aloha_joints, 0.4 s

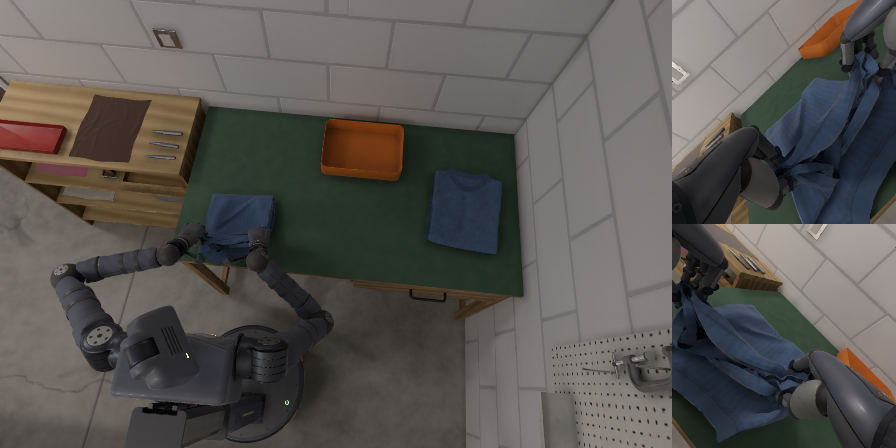R joints 25 24 -40 121 11 -83 35, 505 -81 881, 15 4 -99, 96 24 15, 4, tips 15 46 123, 22 64 125, 4 66 125, -12 60 122, -28 61 109. L joints 61 50 -84 123 23 -66 70, 506 125 879, 16 -4 -99, -96 24 -16, 0, tips 16 -31 123, 21 -47 125, 4 -46 125, -12 -47 122, -27 -49 109. Torso joints 687. Base. Camera 25 -410 2361, 36 2 -93, 7 -100 0
[1.072, 0.865, -1.464, 2.150, 0.403, -1.149, 1.222, 0.00, 0.016, -0.031, 0.123, 0.021, -0.047, 0.125, 0.004, -0.046, 0.125, -0.012, -0.047, 0.122, -0.027, -0.049, 0.109, 0.431, 0.420, -0.694, 2.115, 0.199, -1.452, 0.608, 0.04, 0.015, 0.046, 0.123, 0.022, 0.064, 0.125, 0.004, 0.066, 0.125, -0.012, 0.060, 0.122, -0.028, 0.061, 0.109, 0.687, 0.000, 0.000, 0.000]

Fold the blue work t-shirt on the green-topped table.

[1.075, 0.866, -1.459, 2.153, 0.400, -1.151, 1.221, 0.00, 0.020, -0.071, 0.103, 0.018, -0.024, 0.112, 0.005, -0.034, 0.118, -0.012, -0.048, 0.122, -0.027, -0.049, 0.109, 0.438, 0.418, -0.694, 2.115, 0.197, -1.455, 0.605, 0.00, 0.022, 0.084, 0.098, 0.020, 0.040, 0.115, 0.005, 0.053, 0.120, -0.012, 0.059, 0.122, -0.028, 0.061, 0.109, 0.687, 0.000, 0.000, 0.000]
